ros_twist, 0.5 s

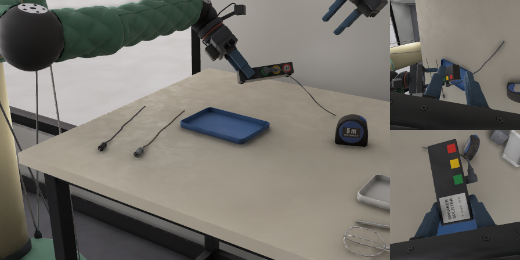R 717 305 128, 69 13 -71, 59 -67 45, 50. L 859 457 244, -61 -13 -78, 79 -10 -60, 34. Camera 1467 -790 547, -59 70 -39, 77 64 -2

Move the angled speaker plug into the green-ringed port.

right_twist: {linear: {x: -0.054, y: -0.049, z: -0.025}, angular: {x: 0.33, y: 0.24, z: -0.59}}
right_gripper: {position: 0.040}
left_twist: {linear: {x: -0.001, y: 0.001, z: 0.000}, angular: {x: 0.00, y: 0.00, z: 0.00}}
left_gripper: {position: 0.034}
